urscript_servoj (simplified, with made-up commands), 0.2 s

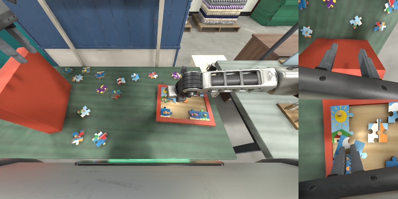R joints 74 43 -101 120 -136 72 81, 416 -128 100, 40 5 -92, 10 -99 0, 10. L joints 123 72 -107 96 -78 103 -61, 409 400 344, 0 0 -100, -100 -7 0, 44. Torso joints 474. Base. Head 0 57. Camera 110 0 534, 55 0 -84, 0 -100 0
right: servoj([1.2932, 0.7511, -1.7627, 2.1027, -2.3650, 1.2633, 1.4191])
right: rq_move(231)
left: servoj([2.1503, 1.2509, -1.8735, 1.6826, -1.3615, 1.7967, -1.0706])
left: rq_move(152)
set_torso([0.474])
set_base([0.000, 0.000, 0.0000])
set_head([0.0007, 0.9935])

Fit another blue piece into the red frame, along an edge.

right: servoj([1.2589, 0.6281, -1.6921, 1.9384, -2.3359, 1.4524, 1.7538])
right: rq_move(254)
set_base([0.000, 0.000, -0.0001])
